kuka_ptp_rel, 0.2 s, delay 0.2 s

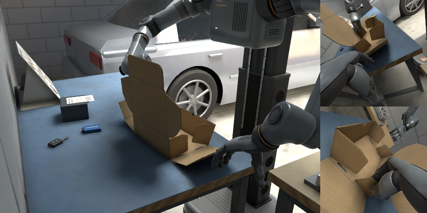R joints 42 53 -68 92 -92 31 111, 506 -41 858, 38 3 -92, -5 100 1, 0, tips 15 38 123, 24 52 125, 6 52 124, -14 66 125. L joints 66 82 -121 74 -7 54 49, 467 415 861, 0 -2 -100, -14 99 -2, 96, tips 17 13 122, 29 -106 123, 6 -107 125, -18 -107 121. Torso joints 728. Base. Camera 975 833 1306, -49 -79 -38, -85 53 -1

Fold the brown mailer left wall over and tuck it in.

R: PTP_REL {A1 0.16, A2 -0.17, A3 -0.04, A4 -0.26, A5 0.03, A6 0.34, A7 0.24}
R: GRIP(0.2)
L: PTP_REL {A1 2.15, A2 -0.10, A3 -1.73, A4 3.33, A5 1.84, A6 -1.64, A7 -0.23}
